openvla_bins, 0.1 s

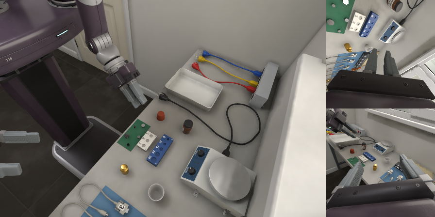R -331 104 409, 96 4 27, 21 51 -83, 94. L -79 -23 575, 53 82 22, 79 -38 -48, 21. Camera 652, 5 -60 -80

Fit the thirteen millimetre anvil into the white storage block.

128 128 128 128 128 128 255 125 137 137 121 103 122 57
